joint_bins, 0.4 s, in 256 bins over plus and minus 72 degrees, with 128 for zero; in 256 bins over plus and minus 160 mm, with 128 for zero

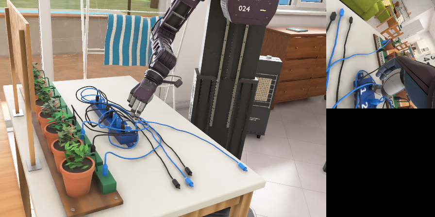R joints -35 23 9 123 -10 -60 29, 278 -352 100, -5 -31 -95, 95 -32 5, 19, tips 13 24 105, 20 55 105, 5 55 105, -8 34 55, -18 33 50. Torso joints 817. Base. Camera 1209 -298 536, -92 3 -40, -1 100 9

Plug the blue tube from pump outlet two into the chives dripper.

135 107 126 133 96 115 138 59 128 128 128 128 128 128 128 128 128 128 128 128 128 128 128 128 128 128 128
